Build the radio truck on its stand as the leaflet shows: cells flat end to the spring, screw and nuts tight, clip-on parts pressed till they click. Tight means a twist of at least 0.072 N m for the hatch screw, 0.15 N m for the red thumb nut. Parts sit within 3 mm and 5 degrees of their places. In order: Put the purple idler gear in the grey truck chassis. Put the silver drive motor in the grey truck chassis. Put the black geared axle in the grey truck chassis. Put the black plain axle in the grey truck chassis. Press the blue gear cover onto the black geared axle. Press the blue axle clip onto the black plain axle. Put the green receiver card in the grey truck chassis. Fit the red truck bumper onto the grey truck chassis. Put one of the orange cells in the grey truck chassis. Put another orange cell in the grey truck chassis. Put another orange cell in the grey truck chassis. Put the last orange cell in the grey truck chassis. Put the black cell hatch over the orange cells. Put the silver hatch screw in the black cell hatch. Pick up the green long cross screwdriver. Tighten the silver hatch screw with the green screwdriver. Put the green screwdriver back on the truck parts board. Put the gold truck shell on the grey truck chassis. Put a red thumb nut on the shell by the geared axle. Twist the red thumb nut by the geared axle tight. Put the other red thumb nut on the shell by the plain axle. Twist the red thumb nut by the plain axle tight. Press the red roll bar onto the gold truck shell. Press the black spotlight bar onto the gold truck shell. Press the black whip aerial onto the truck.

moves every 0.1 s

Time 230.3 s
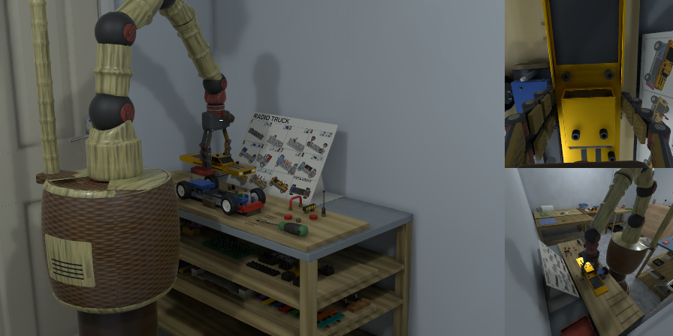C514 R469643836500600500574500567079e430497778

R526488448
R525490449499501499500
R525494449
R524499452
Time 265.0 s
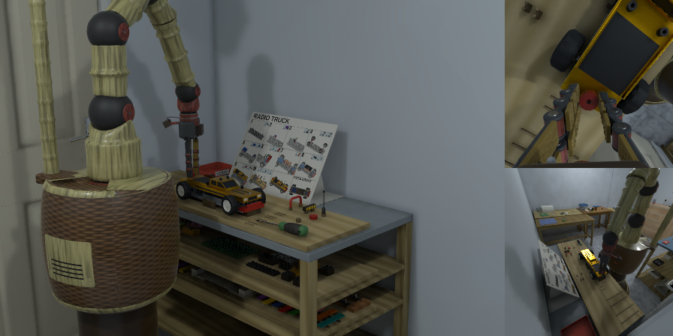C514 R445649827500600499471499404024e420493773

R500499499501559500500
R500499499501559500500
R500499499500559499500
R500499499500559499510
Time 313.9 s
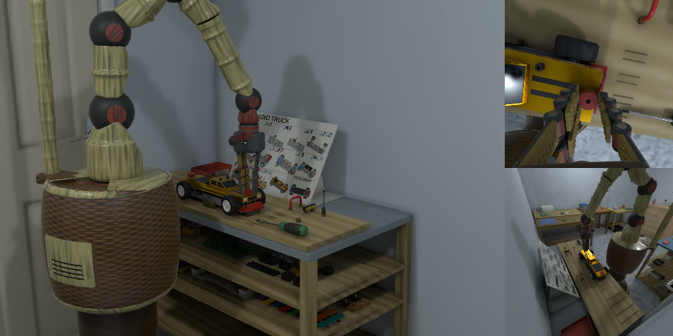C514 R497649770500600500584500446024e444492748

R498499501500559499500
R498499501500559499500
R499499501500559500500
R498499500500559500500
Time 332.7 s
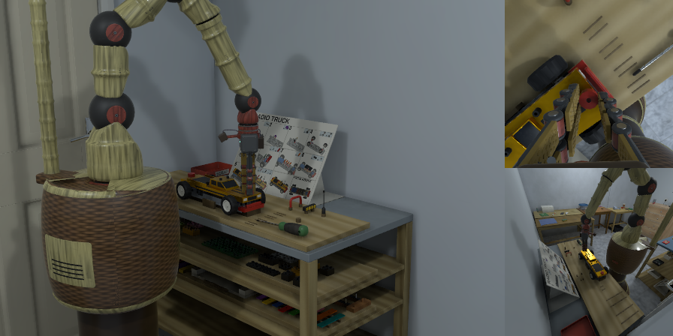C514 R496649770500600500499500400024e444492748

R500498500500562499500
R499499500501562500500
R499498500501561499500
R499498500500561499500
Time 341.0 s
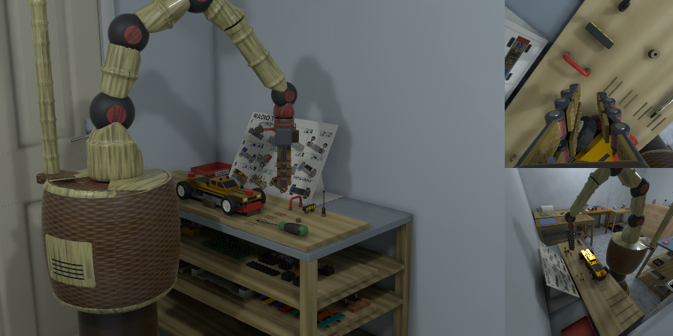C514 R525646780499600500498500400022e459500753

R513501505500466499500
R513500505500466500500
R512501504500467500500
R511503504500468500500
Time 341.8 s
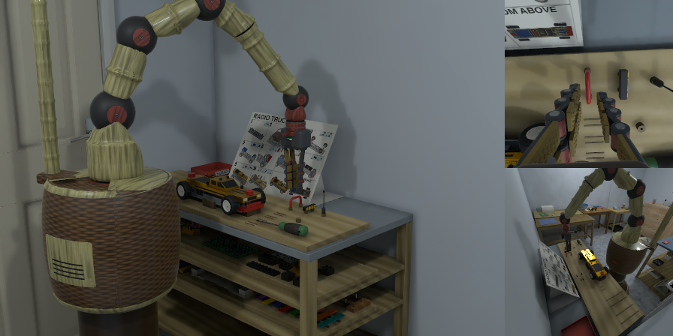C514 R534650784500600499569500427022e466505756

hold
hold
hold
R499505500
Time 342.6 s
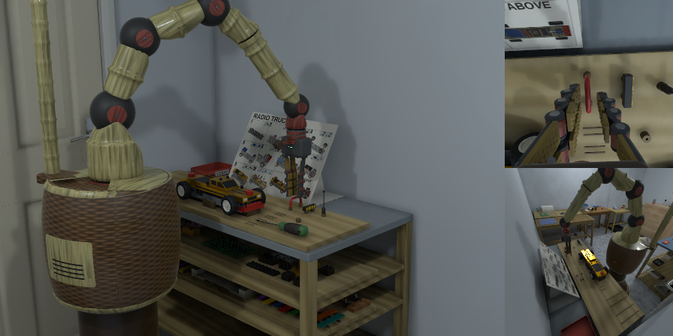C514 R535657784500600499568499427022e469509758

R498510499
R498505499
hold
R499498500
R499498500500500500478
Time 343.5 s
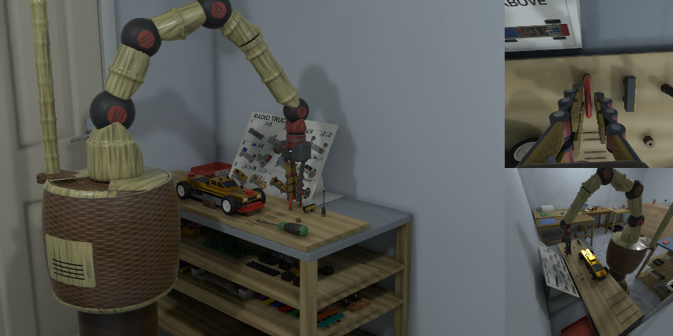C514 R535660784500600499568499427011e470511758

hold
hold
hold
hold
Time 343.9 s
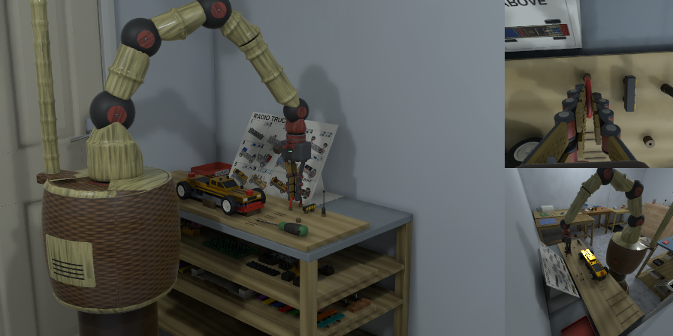C514 R534660784500600499568499427007e470511758

hold
hold
hold
hold
hold
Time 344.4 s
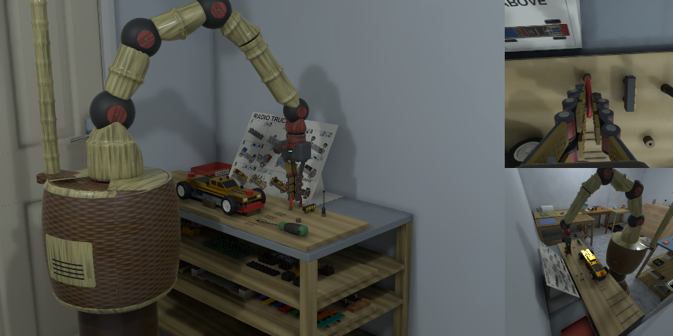C514 R534660784500600499568499427006e470511758

hold
hold
hold
hold
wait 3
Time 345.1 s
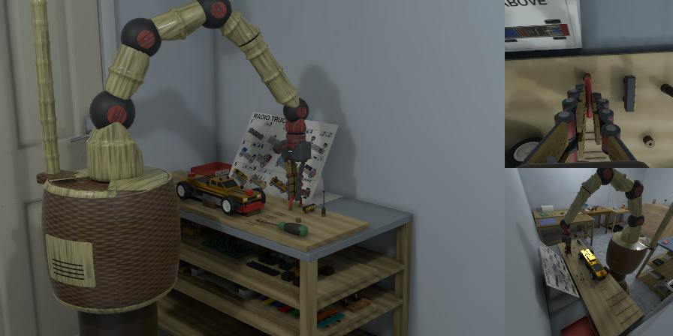C514 R534660784500600499568499427006e470511758

hold
hold
hold
hold
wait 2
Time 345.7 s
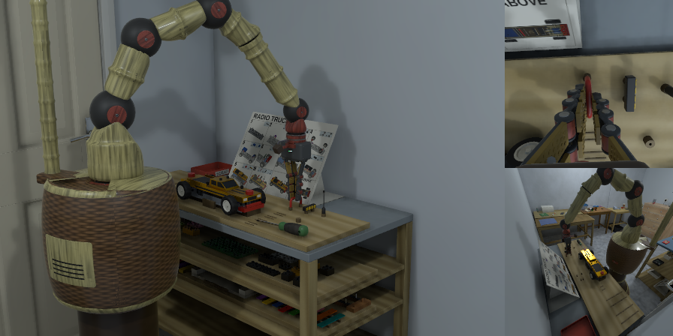C514 R534660784500600499568499427006e470511758

hold
hold
R498489499
R497479500
R491466502
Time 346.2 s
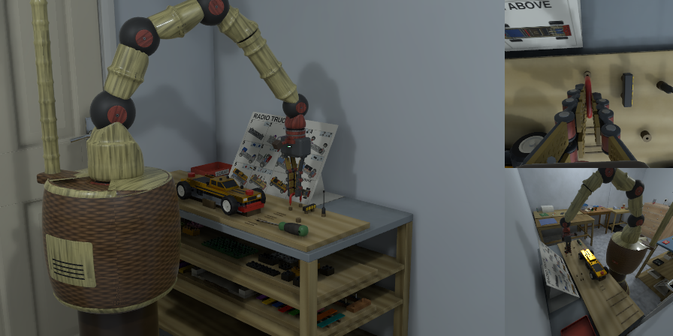C514 R534656784500600499568499427006e468508757

R483461505
R470463508
R458470512
R450478515
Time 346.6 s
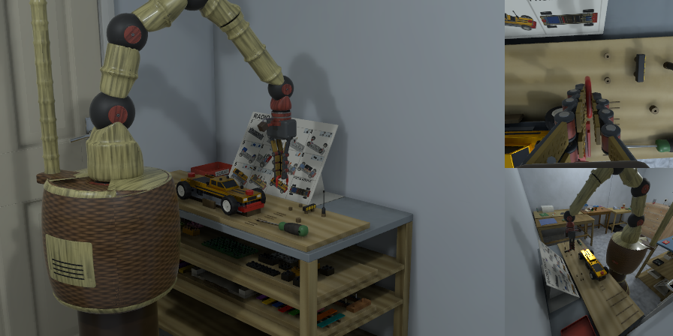C514 R523642787501600499568499427006e456498756

R448483516500501501500
R447486515
R448486515
R447487515
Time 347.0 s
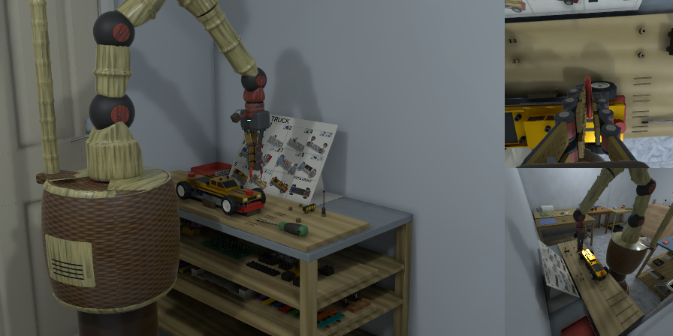C514 R502636794501600499568499426006e441490756

R447487516501501501500
R447487516
R447488516
R448495516
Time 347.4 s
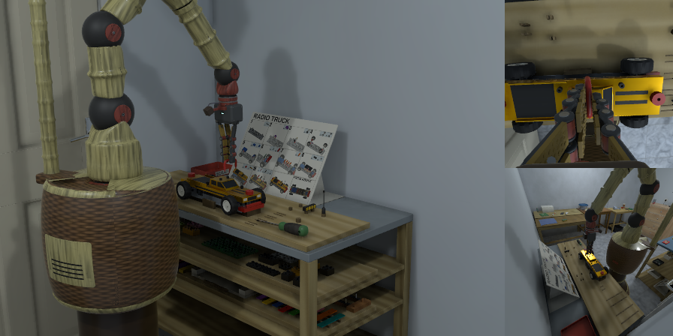C514 R481631800502600500567499426006e427484754

R452503514
R466513510
R481518505
R493514501
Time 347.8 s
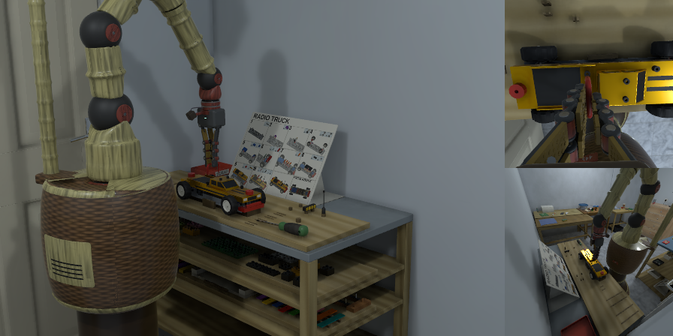C514 R466635805501600499567499426006e423484756

hold
hold
hold
R499498500500501500500
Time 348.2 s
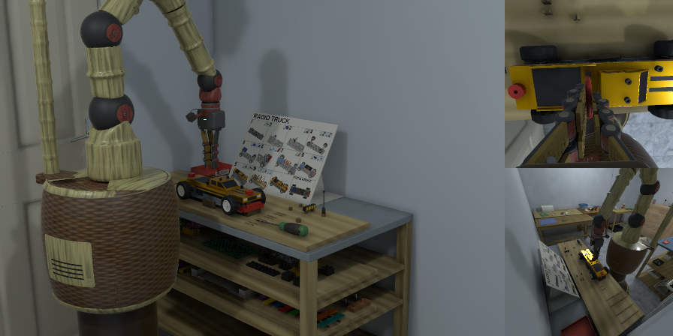C514 R466637805500600500567500426006e423485756

R500499500
hold
hold
R500502499499500499500
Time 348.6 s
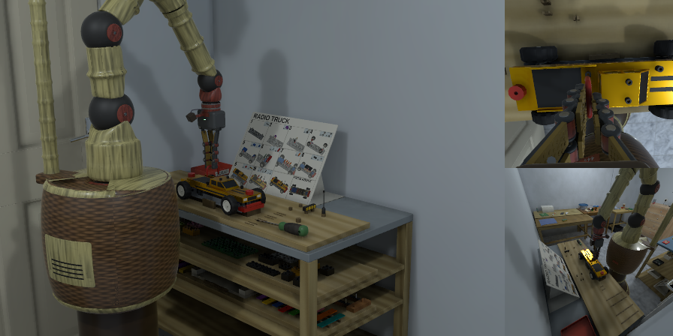C514 R466637805500600500566500425006e423485757

R499508499498499498500
R499511500498499498500
R500510500499500498500
R500506499
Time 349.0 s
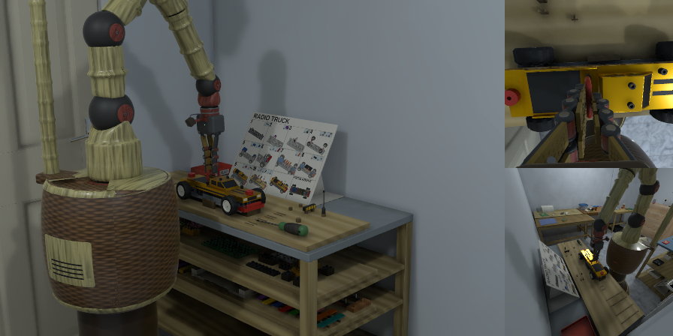C514 R466641806503600497566496425006e425487760

R499502498500500500500
hold
hold
hold
R500500498
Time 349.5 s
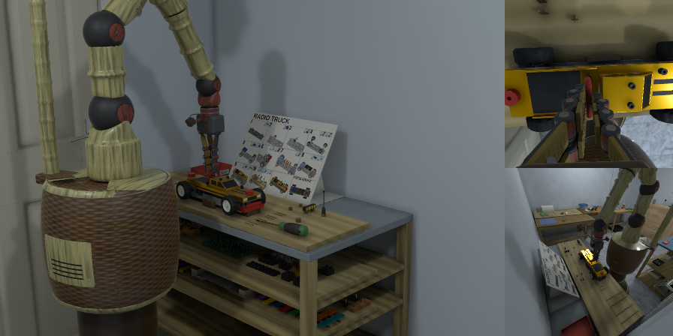C514 R466641806503600497567496425006e425487760

hold
hold
R500499497
hold
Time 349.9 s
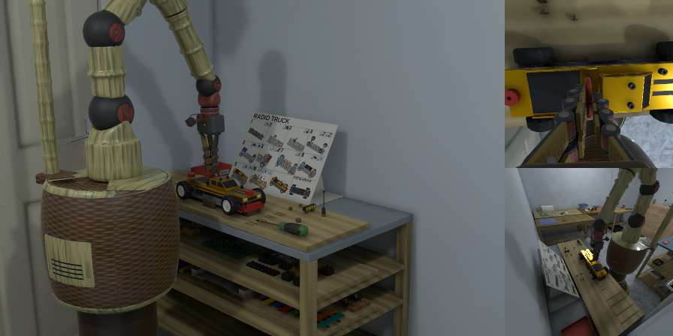C514 R466641806503600497567496426006e425487760

R499500497
R498499498
R498499499
R499499500
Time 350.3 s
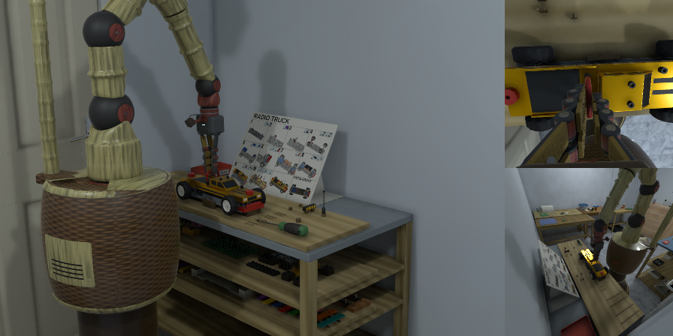C514 R466641805503600497567496425006e425487760

R500499501
R501499500
hold
hold
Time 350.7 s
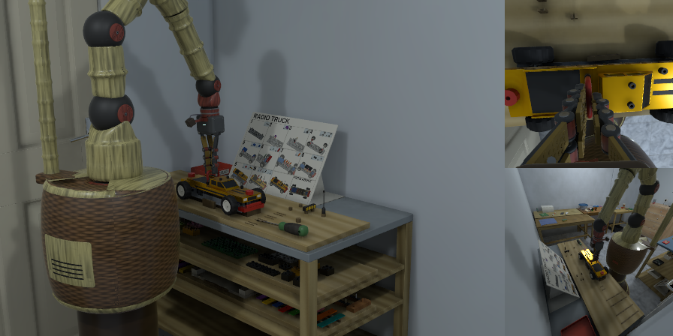C514 R466642806503600497567496426006e425487760

R500500499
hold
hold
hold
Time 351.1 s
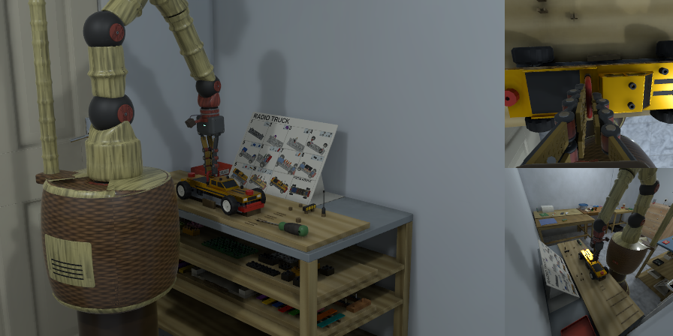C514 R466642805502600497567496426006e425487761

hold
hold
R500499499
R501499498
hold
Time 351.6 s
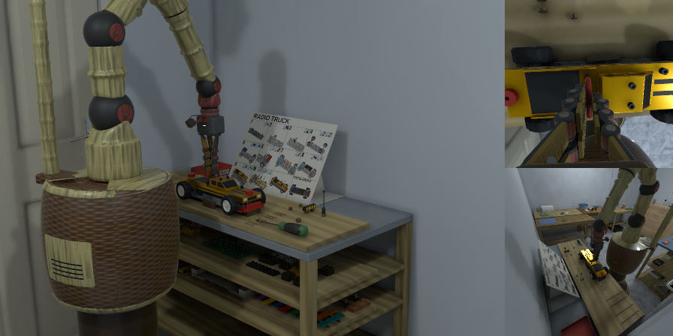C514 R466642805502600497567496426006e425487760

hold
hold
R501502499
R501504499
R501504499
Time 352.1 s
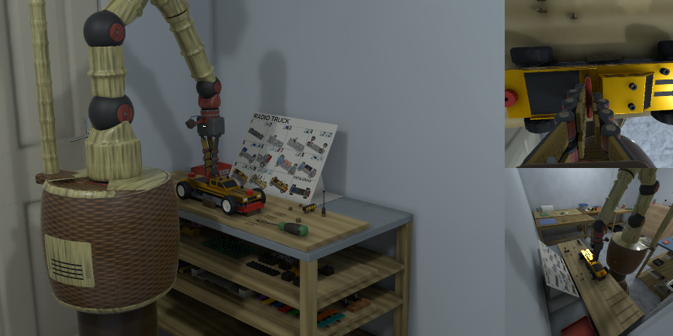C514 R466643805502600497567496425006e426488761

hold
hold
hold
hold
R500506499
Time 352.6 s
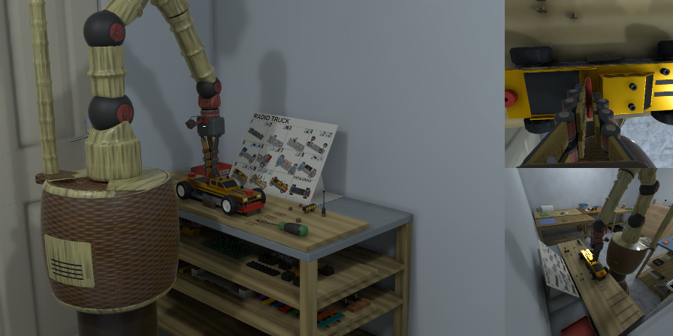C514 R466643805502600497567496425006e426488761

R500509499
R500510498
hold
hold
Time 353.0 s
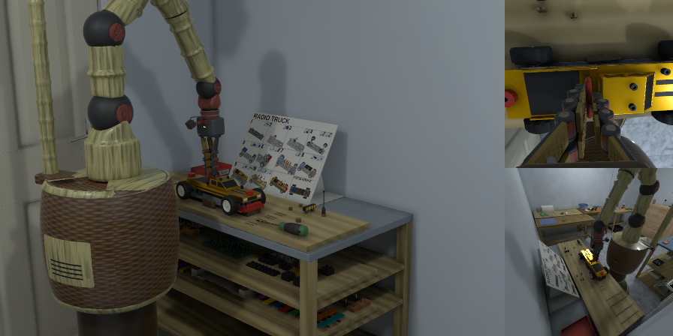C514 R466643805502600497567496425006e426488762

hold
R501506499
R501503499
R501501499
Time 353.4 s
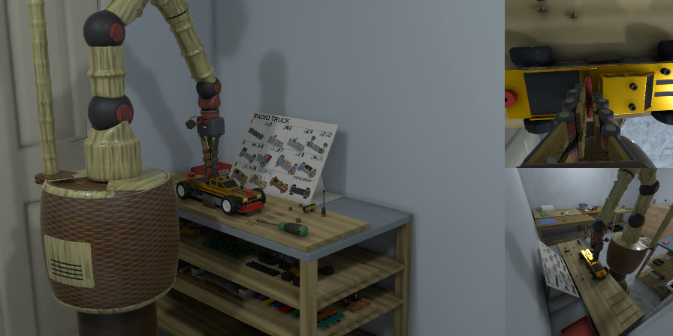C514 R466643805502600497567496425006e426488762

R501498499
hold
hold
hold
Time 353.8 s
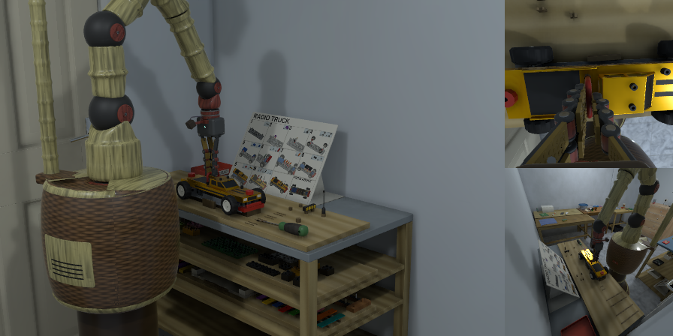C514 R466643805502600497567496425006e426488761

R501499499
R501500499
R501501499
hold
hold
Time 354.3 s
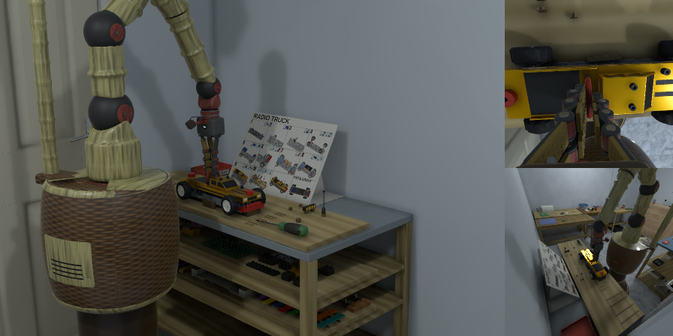C514 R466643805502600497567496425006e426488761

hold
R501501499500500499510
R501501499500500499508
hold
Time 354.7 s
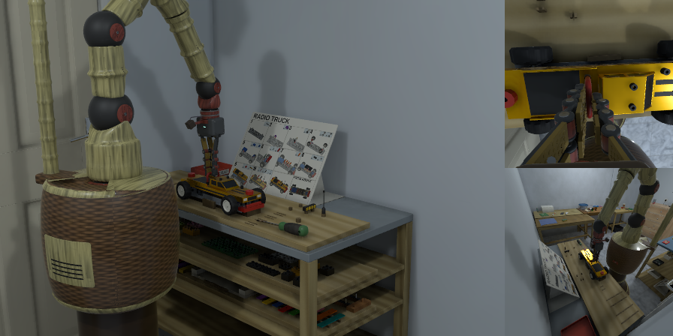C514 R466643805502600497566496425006e426488761

hold
R500500499500500500500
hold
R499498498
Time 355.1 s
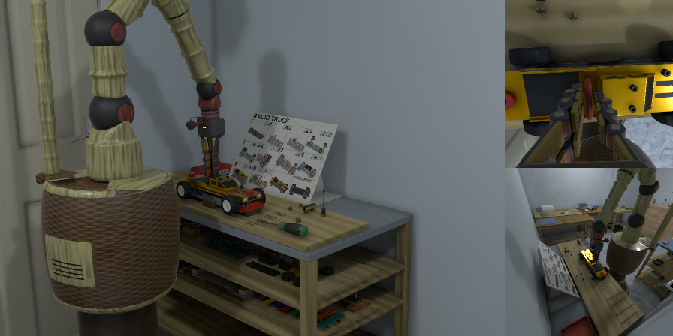C514 R466644805502600497566496425015e426488762

hold
hold
hold
hold
hold
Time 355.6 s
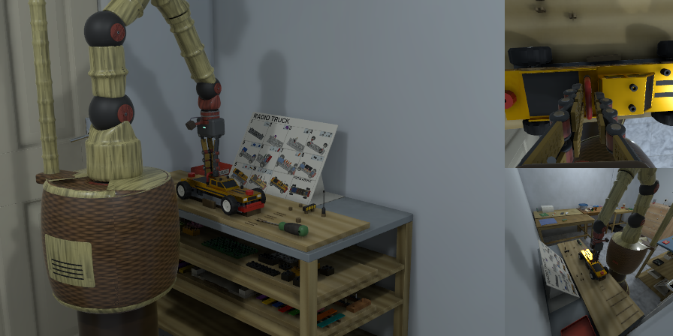C514 R466644805503600497566496425015e426488762

hold
hold
hold
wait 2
R500491499
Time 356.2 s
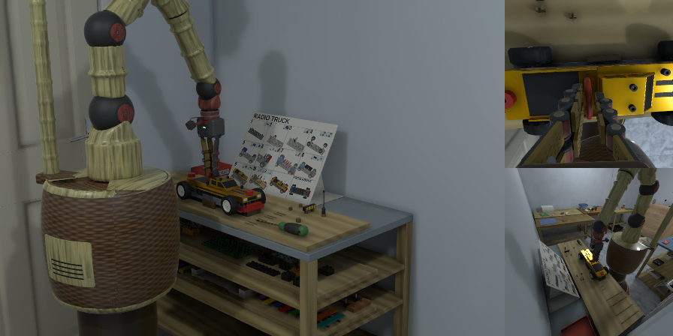C514 R466644805503600497566496425015e426488762

R502483498
R510477495
R521479490500500500512
R535489485
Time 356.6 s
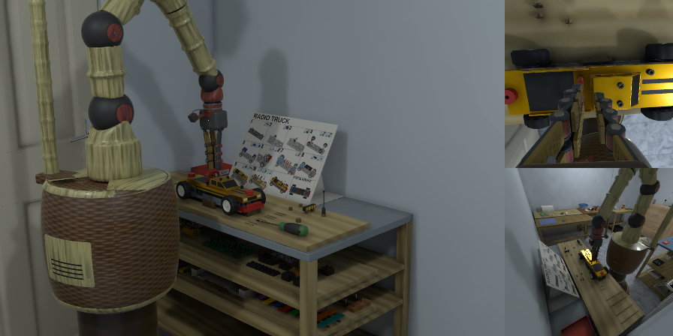C514 R470636804503600497567496426015e424485757

R545500481500499501500
R549508479
R549510479
R547511478501500499500
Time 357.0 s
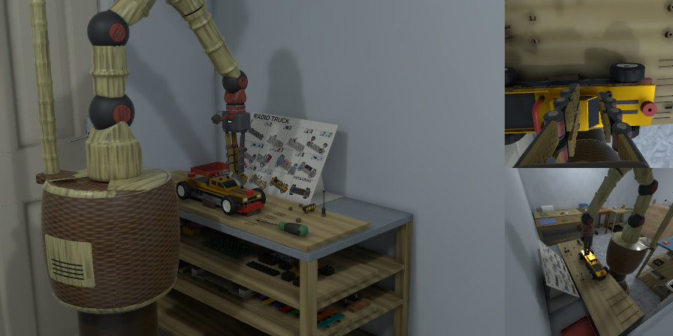C514 R487638797501600498567498426024e435488757

R547510478501500499500
R547510479
R548511480500499499500
R548511480
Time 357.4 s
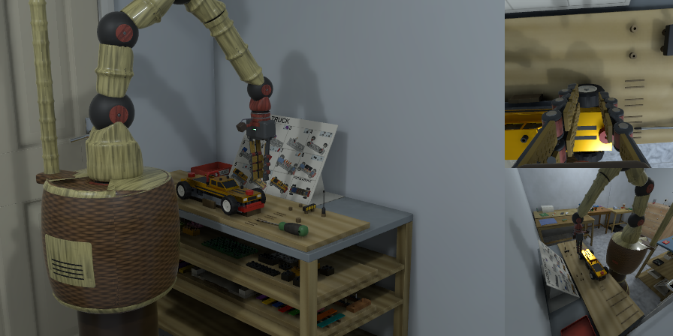C514 R509643787501600499568499426027e449494756

R548510479500499500500
R547510479
R547511479
R546511481
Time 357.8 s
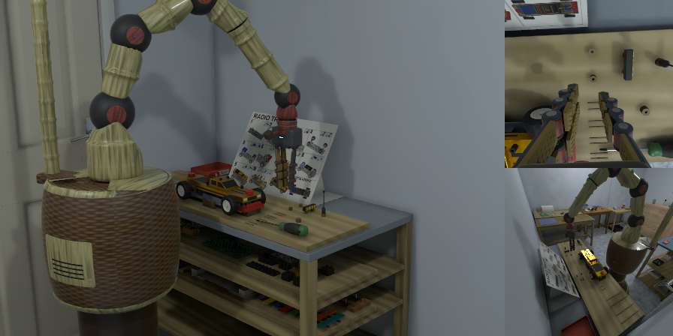C514 R527648780499600499568500427027e463502753

R543511482500499499500
R533512486
R523511490
R510506495
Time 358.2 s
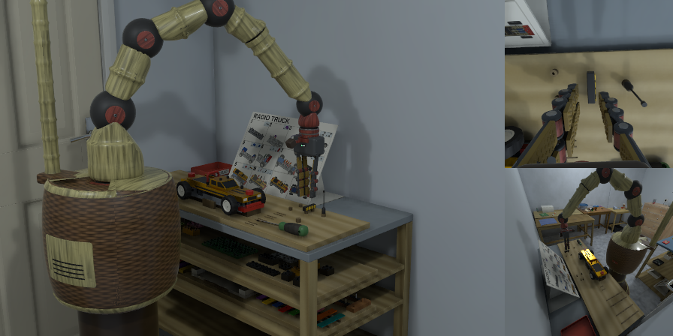C514 R544654773499600500569500428027e473510751

hold
hold
hold
hold
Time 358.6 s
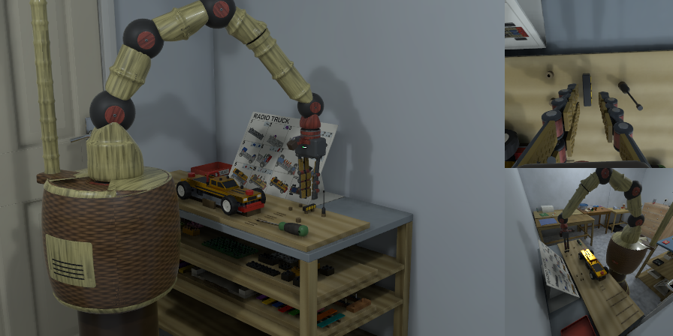C514 R545654772500600499569500428027e473510751

hold
hold
R498498500
hold
hold
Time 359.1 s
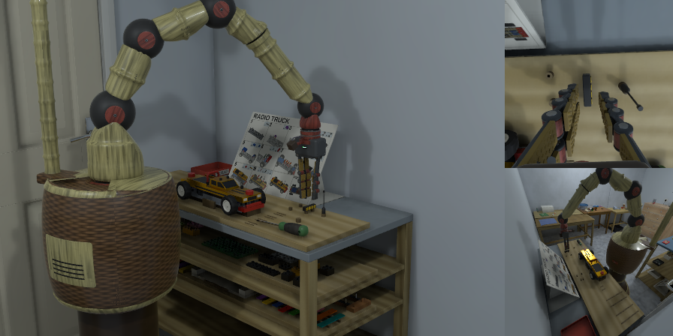C514 R545654772500600499569500428027e473510751

hold
hold
hold
R499505500501500500500
R499511500
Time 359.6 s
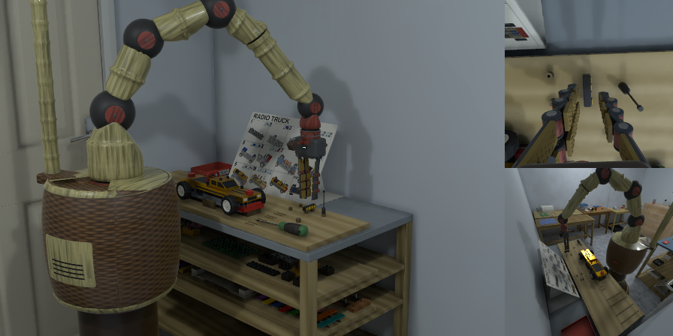C514 R545654772500600500569500428027e474511751

R499516500
R500515501
R498513500
R498509500
